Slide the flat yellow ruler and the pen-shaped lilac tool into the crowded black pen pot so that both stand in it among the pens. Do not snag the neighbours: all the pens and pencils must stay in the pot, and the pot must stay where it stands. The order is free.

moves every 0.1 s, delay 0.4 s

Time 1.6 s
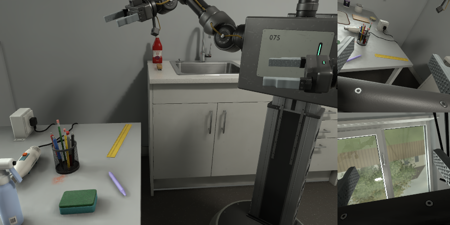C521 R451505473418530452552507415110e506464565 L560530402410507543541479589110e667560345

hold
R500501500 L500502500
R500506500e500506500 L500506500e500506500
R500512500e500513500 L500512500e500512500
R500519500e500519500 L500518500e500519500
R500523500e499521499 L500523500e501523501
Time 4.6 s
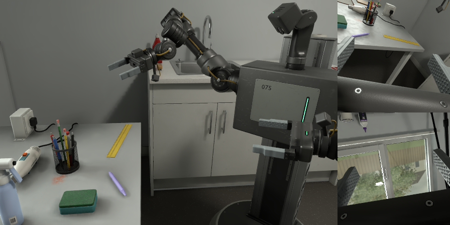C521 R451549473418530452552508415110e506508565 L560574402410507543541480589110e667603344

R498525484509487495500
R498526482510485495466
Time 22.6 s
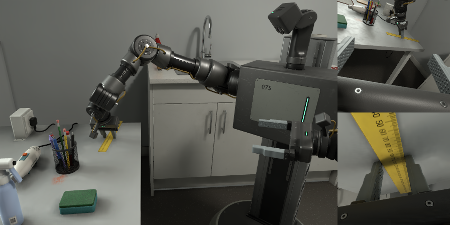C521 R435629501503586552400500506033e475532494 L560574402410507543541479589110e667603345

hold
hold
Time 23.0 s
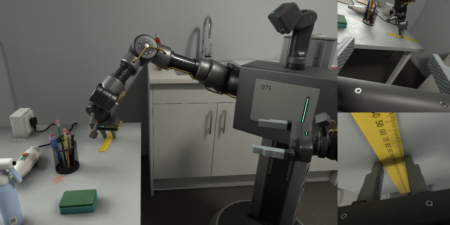C521 R435629502503586552400500506032e475532494 L560574402410507543541479589110e667603345

R498458493488502506500
R496451491487502506500
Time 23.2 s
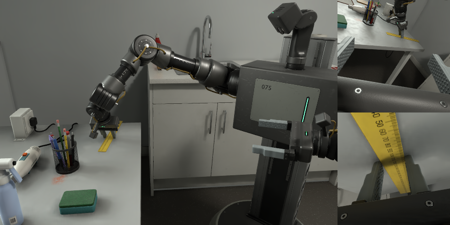C521 R435629502503586552400500506032e475532494 L560574402410507543541479589110e667603345

R494448487485502506500
R493447484484502506500
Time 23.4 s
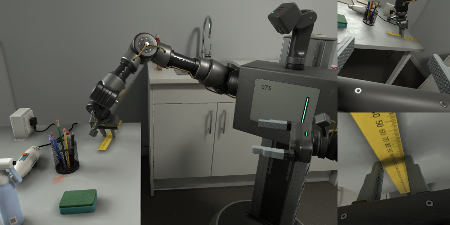C521 R435626501501587549400498506032e476530496 L560574401410507543541479589110e667603345

R492446481483503507500
R491446479483503507500
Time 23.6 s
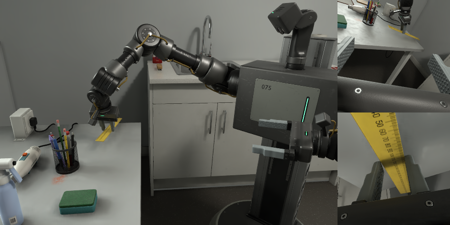C521 R434617500498591541400494508032e477523503 L560574402410507543541479589110e667603345

R490448477484503506500
R488449474483502506500
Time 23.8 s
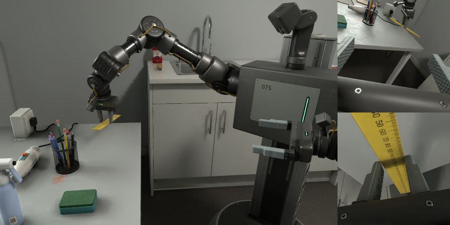C521 R433606497495595531401491510032e481517510 L560574402410507543541479589110e667603345

R488450472482503506500
R488451471482503506500
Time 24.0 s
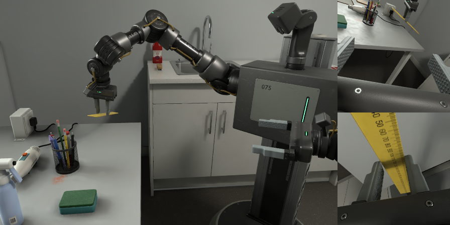C521 R432595493490598519402488513032e484511517 L560574402410507543541479589110e667603345

R487452470482503505500
R487454469481502505500
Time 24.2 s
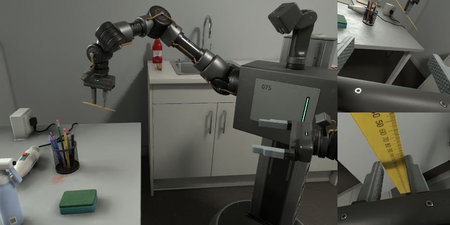C521 R429584488487599508402486516032e487507520 L560574402410507543541479589110e667603345

R486457469481502505500
R487460470481502505500
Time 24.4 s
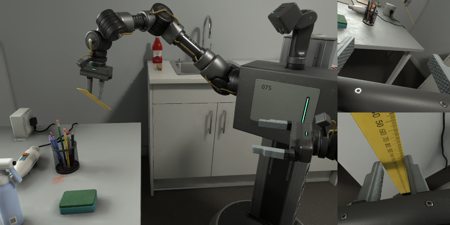C521 R427574482482598495404484521032e489505523 L560574402410507543541479589110e667603345

R487464471480503504500
R488467472480503504500
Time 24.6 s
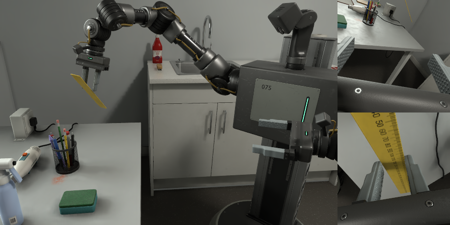C521 R424564476479596483404484524032e491503524 L560574402410507543541479589110e667603345

R489471474480502503500
R490475475480501503500
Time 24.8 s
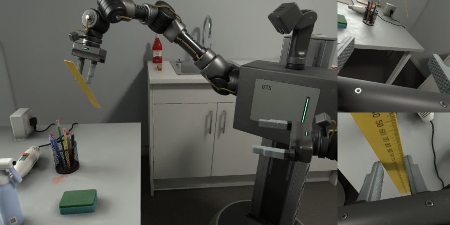C521 R422556470476593471405484528032e492502525 L560574402410507543541479589110e667603345

R491480478480501503500
R492484482481501503500
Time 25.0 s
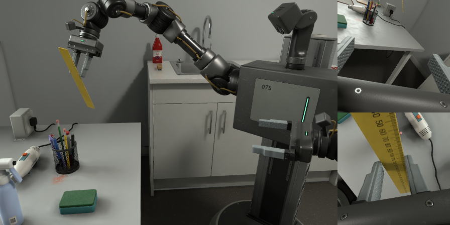C521 R419549464473587459406486532032e491503526 L560574402410507543541479589110e667603345

R494489486481501502500
R496493490483501501500
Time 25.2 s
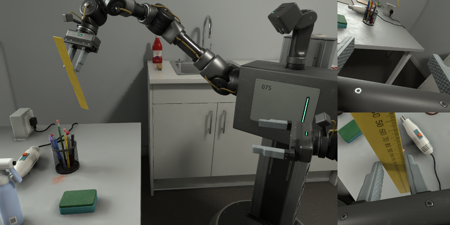C521 R417543458470580448407488535032e490505528 L560574402410507543541479589110e667603345

R498497493485501501500
R499499496488500501500
